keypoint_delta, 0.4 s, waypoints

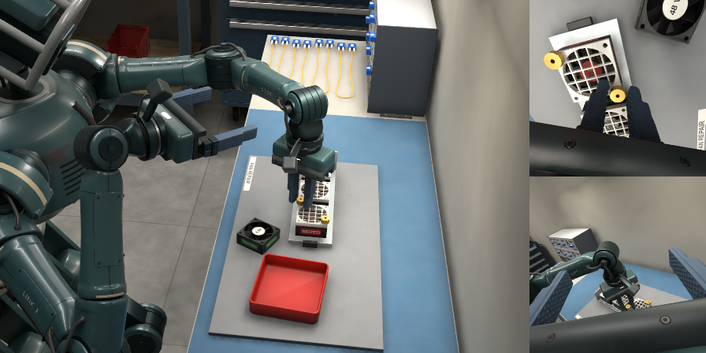R -47 560 963, 79 7 61, 60 8 -79, 110. L 89 847 1133, 0 100 0, -83 0 55, 22. Base. Camera 917, 1 58 82, 100 -2 0

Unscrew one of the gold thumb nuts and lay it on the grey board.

R500500500 L500500500532500518470501481 B500500500
